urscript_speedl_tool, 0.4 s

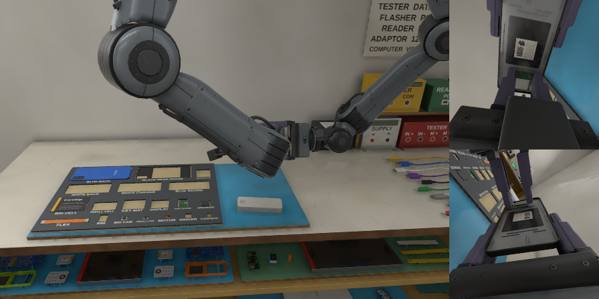R 114 374 907, -100 0 -10, -4 -94 34, 77. L 55 367 868, -8 34 94, 2 94 -34, 28. Base. Camera 499, 1 40 91, 100 -1 0

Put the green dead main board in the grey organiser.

speedl(in_tool([0.000, 0.000, 0.000, 0.00, 0.00, 0.00]), a=5) # right
rq_move(84) # right
speedl(in_tool([0.000, 0.000, 0.017, 0.00, 0.00, 0.00]), a=5) # left
rq_move(180) # left
set_base([0.000, 0.000, 0.000])
